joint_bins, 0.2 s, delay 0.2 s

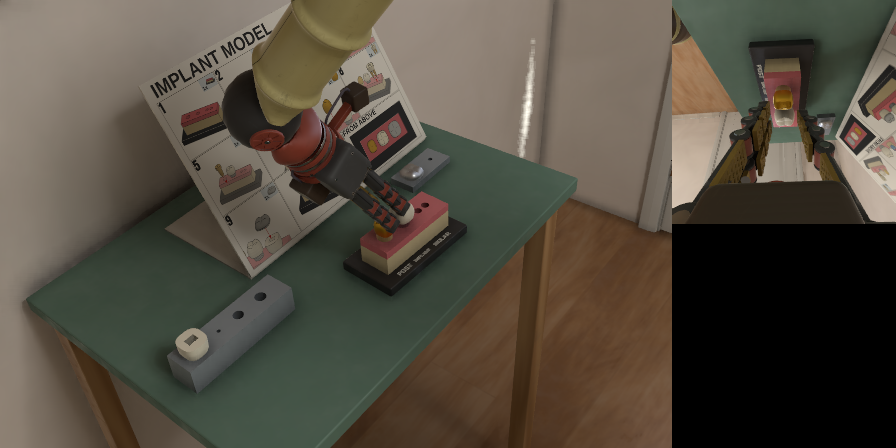R joints -17 56 31 54 -39 59 -44, 702 48 112, -3 -57 -82, 100 -4 -1, 33. Torso joints 417. Camera 170 646 747, 55 -54 -64, -74 -66 -9

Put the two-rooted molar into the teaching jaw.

130 141 114 115 160 138 100 85 128
